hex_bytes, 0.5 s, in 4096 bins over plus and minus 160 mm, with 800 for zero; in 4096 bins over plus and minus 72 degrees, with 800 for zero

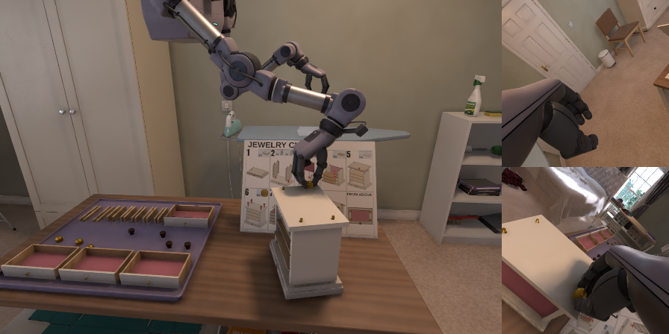R 149 301 690, 0 100 0, -97 0 -24, 11, tips 15 32 125, 22 61 126, 5 54 125, -12 43 56, -28 40 51. L 291 138 1289, 12 99 3, -92 10 39, 25, tips 15 -27 124, 22 -67 125, 5 -66 125, -13 -67 122, -32 -68 110. Base. Camera 1329, -1 35 94, 100 2 0

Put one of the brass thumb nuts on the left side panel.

82E7F87D78037FA517CD380079A80280985A80A8008738037FF800813800800800800800800800800800BDC800800800800800800800800800800800800800800800800800800
